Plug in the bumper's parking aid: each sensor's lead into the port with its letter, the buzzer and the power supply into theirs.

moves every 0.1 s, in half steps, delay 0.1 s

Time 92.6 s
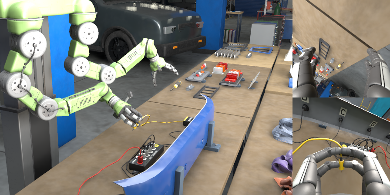C518 R500652613575540448458468415000t519494630i518505630m482510629r482489629e396627594 L534633756546582534413549499126t518574647i518426647m482426647r482574647e449614693

R544506454498534449500
R541506457500530451500
R537508460501526454500
R533508461501520465500
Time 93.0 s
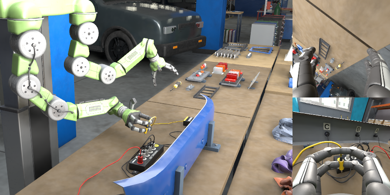C518 R510652604570512430431487429000t519494630i518505630m482510629r482489629e406630601 L534633756546582534413549499126t518574647i518426647m482426647r482574647e449614693

R531508461500514475500
R528508462500508485500
R523508467
R512504481
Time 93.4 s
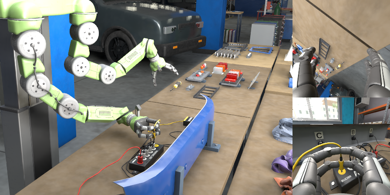C518 R517654595563499422422502437000t519494630i518505630m482510629r482489629e416629605 L534633756546582534413549499126t518574647i518426647m482426647r482574647e449614693

hold
hold
hold
hold
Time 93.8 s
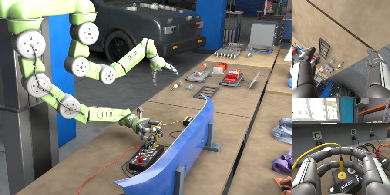C518 R519654593563499422422502437000t519494630i518505630m482510629r482489629e417628604 L534633756546582534413549499126t518574647i518426647m482426647r482574647e449614693

hold
R498502499
R498504499500502500500
R498506499498502500500
R498508500
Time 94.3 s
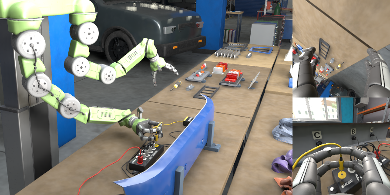C518 R519655593562499422422502438000t519494630i518505630m482510629r482489629e418628604 L534633756546582534413549499126t518574647i518426647m482426647r482574647e449614693

R498510499
R498508499
R498510499
R498510499
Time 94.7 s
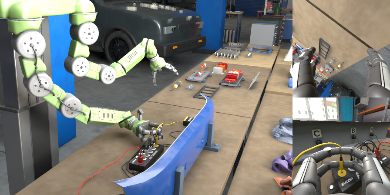C518 R519657593562498422422501438000t519494630i518505630m482510629r482489629e419628605 L534633756546582534413549499126t518574647i518426647m482426647r482574647e449614693

R498510499
R498512499
R498514500
R496516499
